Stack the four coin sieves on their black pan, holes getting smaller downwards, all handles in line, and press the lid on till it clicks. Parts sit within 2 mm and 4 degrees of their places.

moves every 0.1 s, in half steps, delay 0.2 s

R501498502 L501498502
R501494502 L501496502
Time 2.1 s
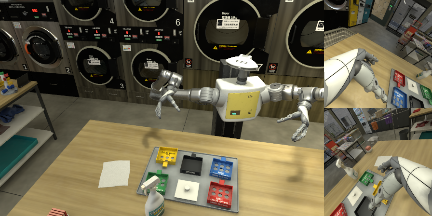C533 R505701542527558423404523483104t509490633i525612635m507613635r489613631e484722643 L656697490418557488471478593103t509510633i525388635m506387635r489387631e767684553

R502486503e500488500 L502488503e500490500
R502476503e500478500 L502476503e500478500
R502466503e501466502 L502466503e500466500
R501456502e499458498 L501458502e500460500
R501448502e496452495 L501448502e499456498
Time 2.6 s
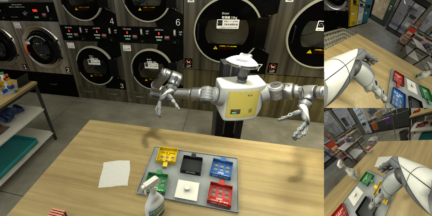C533 R505698542527558423404523483104t509490633i525612635m507613635r489613631e484719643 L656694490418557488471478593103t509510633i525388635m506387635r489387631e767682553

R501448502e496452495 L502448503e499456498
R502450503e499452498 L502450503e500456500
R502454503e499456498 L501454502e500458500
R502460503e499460498 L501458502e499462498
R501462502e499462498 L501462502e500464500
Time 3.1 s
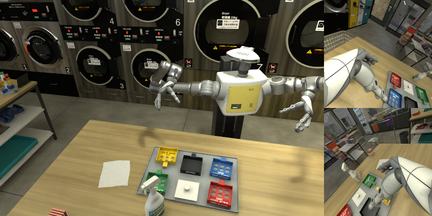C533 R505685542527558423404523483104t509490633i525612635m507613635r489613631e484707642 L656681490418557488471478593103t509510633i525388635m506387635r489387631e767670553

R501466502e500466500 L502466503e500468500
R502468503e500468500 L502468503e502468499
R502462503e500464500 L502464503e502464499
R501456502e500458500 L501458502e500458500
R501454502e499456498 L501456502e499458498
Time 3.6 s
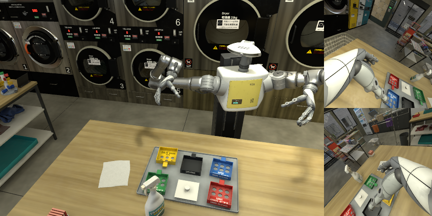C533 R505676542527558423404523483104t509490633i525612635m507613635r489613631e484698642 L656672490418557488471478593103t509510633i525388635m506387635r489387631e767661553

R502456503e499456498 L502456503e499460498
R502458503e500458500 L502456503e500460500
R502458503e500460500 L502458503e500462500
R501460502e500462500 L501462502e500462500
R501462502e499462498 L501462502e499464498
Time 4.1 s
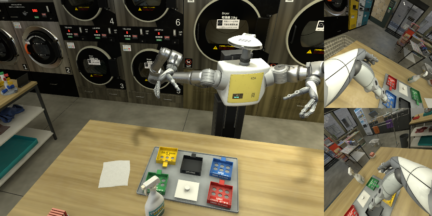C533 R505664542527558423404523483104t509490633i525612635m507613635r489613631e484686642 L656660490418557488471478593103t509510633i525388635m506387635r489387631e767650553

R502464503e500464500 L502464503e500466500
R502464503e500466500 L502464503e502466499
R502464503e501464502 L502466503e502462499
R502470503e504466505 L502470503e502464499
R502478503e502476503 L502480503e500476500
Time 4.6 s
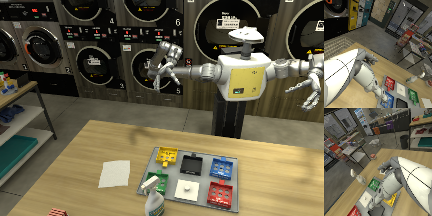C533 R505655542527558423404523483104t509490633i525612635m507613635r489613631e484677643 L656651490418557488471478593103t509510633i525388635m506387635r489387631e767640553

hold
L501496502
hold
hold
hold
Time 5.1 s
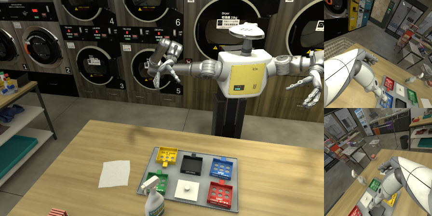C533 R505651542527558423404523483104t509490633i525612635m507613635r489613631e484672643 L656648490418557488471478593103t509510633i525388635m506387635r489387631e767635553

hold
B499496499
B498489497
B496480494
B494472491
B493464489
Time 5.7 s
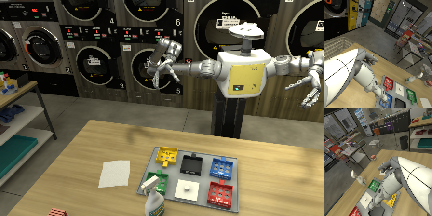C533 R503651543526558423404522484104t509490633i525612635m507613635r489613631e482672644 L654648490418556489472478593103t509510633i525388635m506387635r489387631e765635552

B492458487
B490451485
B489446484
B488441482
B487437481
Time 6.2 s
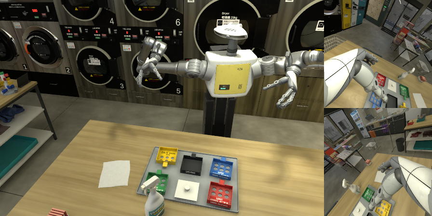C533 R477651553523558422403523489104t509490633i525612635m507613635r489613631e463672654 L625648492418556493476478595103t509510633i525388635m506387635r489387631e742634550

B486433480
B485431479
B485430478
B485430479
B486431479
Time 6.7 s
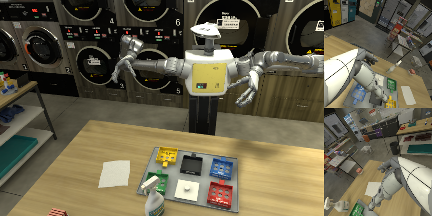C533 R436651570517558420403523496104t509490633i525612635m507613635r489613631e431672671 L579647499418557499483478596103t509510633i525388635m506387635r489387631e702634548

B486434480
B487436480
B487440482
B488444483
B489450484
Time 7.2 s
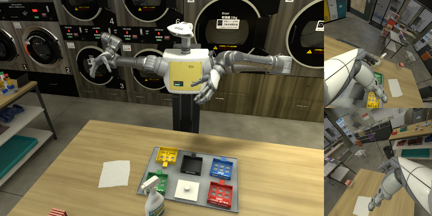C533 R397651591511558419403523503104t509490633i525612635m507613635r489613631e399672692 L534647509418557505491478597103t509510633i525388635m506387635r489387631e660635549

B491456486
B493463489
B495470491
B496479493
B497487496
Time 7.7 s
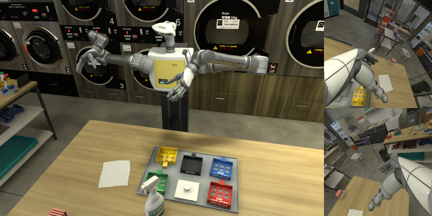C533 R371651607507557418403523508104t509490633i525612635m507613635r489613631e377672709 L504647519418557509495478597103t509510633i525388635m506387635r489387631e630635551

B499494499
hold
hold
hold
hold
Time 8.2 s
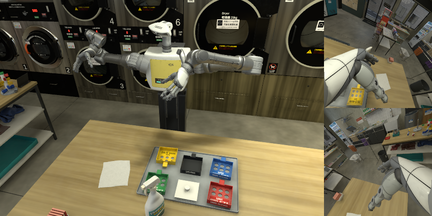C533 R366651610506558418403523509104t509490633i525612635m507613635r489613631e372672713 L498647520418557510496478597103t509510633i525388635m506387635r489387631e622635552

hold
hold
hold
hold
E507501
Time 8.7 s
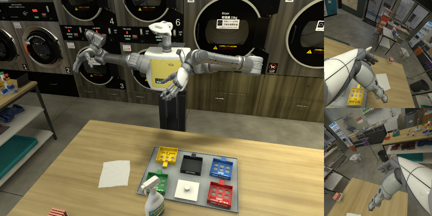C533 R366651611506558418403523509104t509490633i525612635m507613635r489613631e372672713 L498647520418557510497478597103t509510633i525388635m506387635r489387631e622634552

E527503
E558506
E591509
E621512
E641514
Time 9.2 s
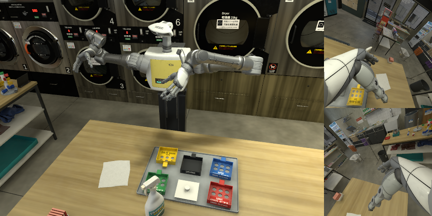C533 R366651610506558418403523509104t509490633i525612635m507613635r489613631e372672713 L498647520418557510497478597103t509510633i525388635m506387635r489387631e622634552

E651516
E650516
E636514
E612511
E579508
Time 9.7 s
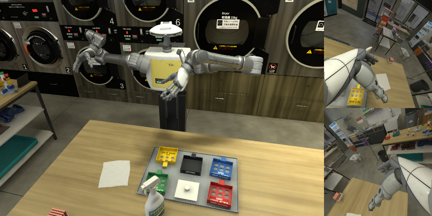C533 R366651610506558418403523509104t509490633i525612635m507613635r489613631e372672713 L498647520418557510497478597103t509510633i525388635m506387635r489387631e622634552

hold
hold
hold
hold
hold
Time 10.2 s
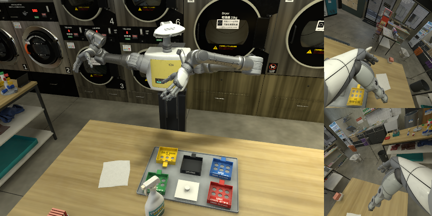C533 R366651610506558418403523509104t509490633i525612635m507613635r489613631e372672713 L498647520418557510497478597103t509510633i525388635m506387635r489387631e622634552

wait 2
Lt500501500i500499500
Lt499506498i500492497m500496498r500499499
Lt498516493i500481489m500486492r500491495
Lt497523486i500475481m500478485r500485490
Lt498522484i500481483m500480484r500478484
Li500491490m500484485r500480483
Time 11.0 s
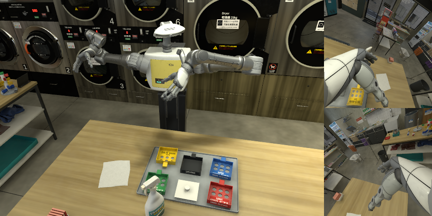C533 R366651610506558418403523509104t509490633i525612635m507613635r489613631e372672713 L498647520418557510497478597103t507521629i525375628m507378630r489381628e622634552

Li500494494
Lt500502498r500493493
Lm500498499
L501498503i500499499
L496498507505502504500
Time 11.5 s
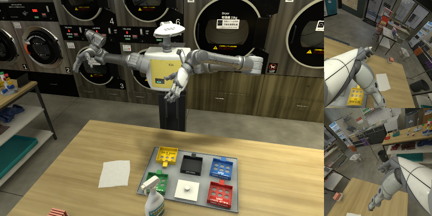C533 R366651610506558418403523509104t509490633i525612635m507613635r489613631e372672713 L498647520418557510497478597103t506538615i525358612m507358612r488358609e622634552

L486494516515502511500
L475488525528504522500e494510492
L464480532540504533500e492510491
L455468533554504541500e490516486
L452454530567502550500e485522482
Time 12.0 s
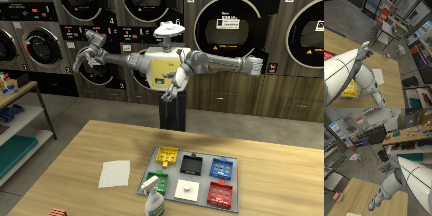C533 R366651610506558418403523509104t509490633i525612635m507613635r489613631e372672713 L493645524413545519502463593103t506538615i525358612m507357612r488357608e621636551

L455438514580498557500e482530479
L460426493591492563500e482532479
L469418460600486566500e480534478
L482424424608478566500e478538478
L496438387613472566500e478544478
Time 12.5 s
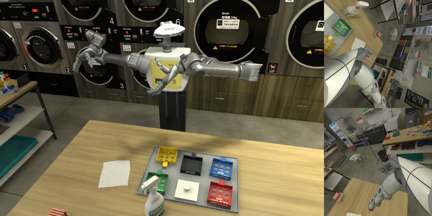C533 R366651610506558418403523509104t509490633i525612635m507613635r489613631e372672713 L481628527405481525530419550103t506538615i525358612m507357612r488357608e617641546

L512464358615466565500e479544480
L524500337617462559500e479546480
L535540328615458554500
L542574335608456547500
L546602351603456539500e483536488
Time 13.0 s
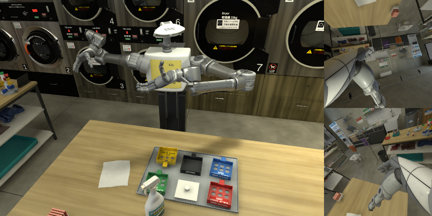C533 R366651610506558418403523509104t509490633i525612635m507613635r489613631e372672713 L483617489434442453572434480103t506538615i525358612m507357612r488357608e611651541

L548618377592458533500
L546626404582462526500
L539612429567466521500
L531592453552474514500e487518494
L522568474537482508500
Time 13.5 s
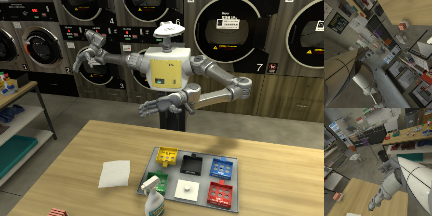C533 R366651610506558418403523509104t509490633i525612635m507613635r489613631e372672713 L495647453474491404595484475103t506538615i525358612m507357612r488357608e607660538

L515538488521488505500
hold
L504500501
hold
hold
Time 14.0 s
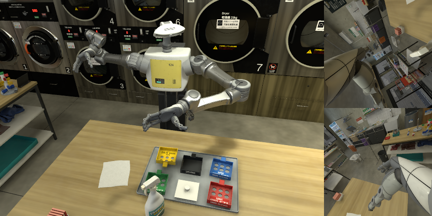C533 R366651610506558418403523509104t509490633i525612635m507613635r489613631e372672713 L499661447485513402599494484103t506538615i525358612m507357612r488357608e605664537

hold
hold
L505498504
L507496504
L505496504
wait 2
L502502505503500499500t500499500i500501500m500501500r500500501
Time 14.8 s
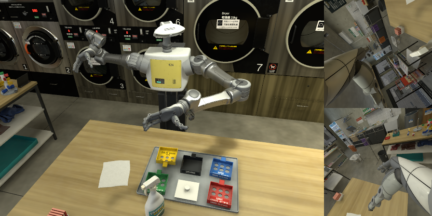C533 R366651610506558418403523509104t509490633i525612635m507613635r489613631e372672713 L500660448485513402599494485103t506538615i525358612m507357612r488357608e605663537

L502516518513500498500t500496503i500504504m500504504r500504504
L503532535524500498500t501493506i500507507m500508507r500508507
L503546547535500495500t501491509i500510510m500510510r500510509
L502556556540500495500i500511509m500511509r500510509
L502564562544500494500t500498502i500505504m500505504r500504504
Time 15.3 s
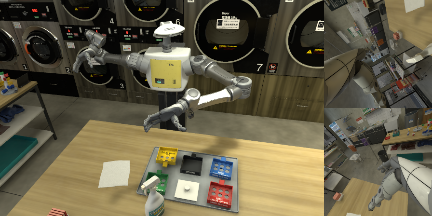C533 R366651610506558418403523509104t509490633i525612635m507613635r489613631e372672713 L499666452486525404599494484103t506533620i525363617m507363618r489362613e607660538

L503570566546500495500t500498501m500501500r500504504
L502570568546500495500t499493504i500504502m500502500r500503502
L502572568544500494500t500501499i500501501m500501501r500501501
L501572566546500495500t500499500i500502502m500502503r500501501
L501572566551502494500t499491503i500505502m500502500
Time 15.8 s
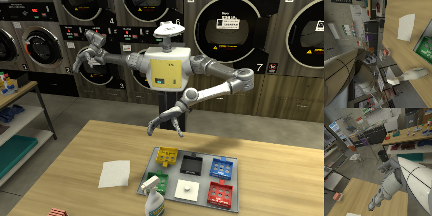C533 R366651610506558418403523509104t509490633i525612635m507613635r489613631e372672713 L499686470488560421598496482103t507524627i525372624m507371624r489371621e609649540

L501572564553502493500t500502499i500501501m500501501
L501572564556500491500t500502499
L500572561560500491500t499493503i500505502m500503502
L499572559564500492500t500501499i500499499m500500501
L500570557566500493500t500502498i500498499m500499500
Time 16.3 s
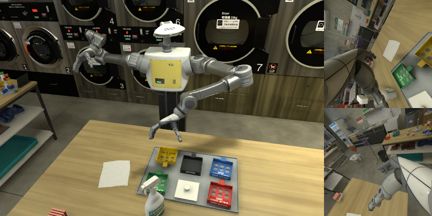C533 R366651610506558418403523509104t509490633i525612635m507613635r489613631e372672713 L500707488492590457598499480103t507525626i525373626m507372626r489372622e606643539

L500568555565502490500
L500568555565502490500t500502499
L500570555564502492500
L501572553564500492500e453574482
L501574553562500492500
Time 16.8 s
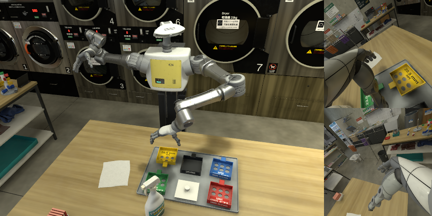C533 R366651610506558418403523509104t509490633i525612635m507613635r489613631e372672713 L499727505500599514598503479103t507525626i525373625m507372626r489372622e597653533

L500570549556502491500
L500564544547502493500
L501554534532500494500
L502544524520500496500
L502524511e481518500
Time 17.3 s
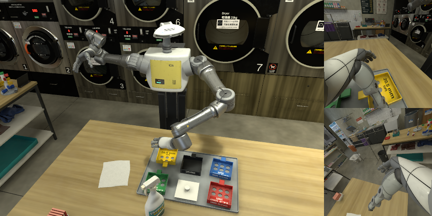C533 R366651610506558418403523509104t509490633i525612635m507613635r489613631e372672713 L499744519507580560598507480103t507526626i525373625m507372626r489372622e585674530

L502508505
L502498501
L502500501500500500500
L502498501
hold
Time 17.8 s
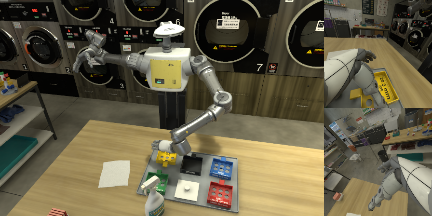C533 R366651610506558418403523509104t509490633i525612635m507613635r489613631e372672713 L499749522508576565598507481103t507526626i525373625m507372626r489372622e582679531

L504500501
L505512504
L508526507500498500500
L506540506
L505548504
L503548503
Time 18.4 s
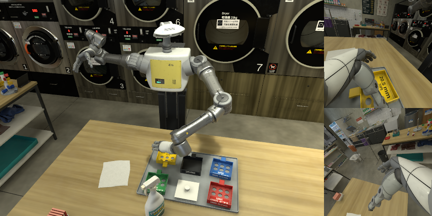C533 R366651610506558418403523509104t509490633i525612635m507613635r489613631e372672713 L500752522507576565598507481103t507526626i525373625m507372626r489372622e582681531

L503542503
L503534503e486518504
L502524501497500501500e487512502
L502512501e493508502
Le496504501
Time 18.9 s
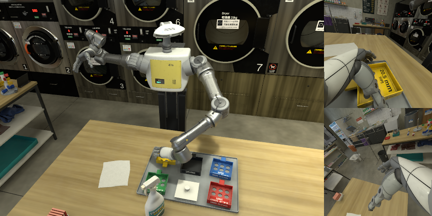C533 R366651610506558418403523509104t509490633i525612635m507613635r489613631e372672713 L500764523507575565598507482103t507526626i525373625m507372626r489372622e579689533

hold
hold
L502502501t500498500i500501501m500503501r500503502
L502504501t501494502i500505504m500506504r500506504
Lr500506504
